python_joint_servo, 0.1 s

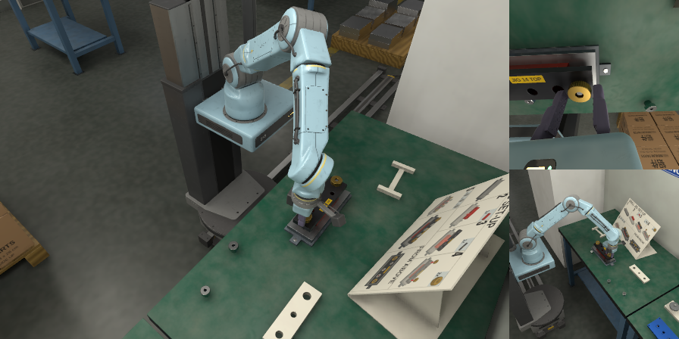R joints 19 47 -27 87 7 62 101, 535 -331 896, -2 0 -100, 17 -98 0, 41. Torso joints 499. Base. Camera 787 -809 1630, -45 53 -72, 78 63 -2
arm.servo_j([0.325, 0.828, -0.466, 1.511, 0.130, 1.074, 1.756])
arm.gripper.move(0.041)
torso.move(0.499)
base.move(0.000, 0.000, 0.000)

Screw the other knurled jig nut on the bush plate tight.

arm.servo_j([0.385, 0.815, -0.341, 1.489, 0.012, 1.055, 1.391])
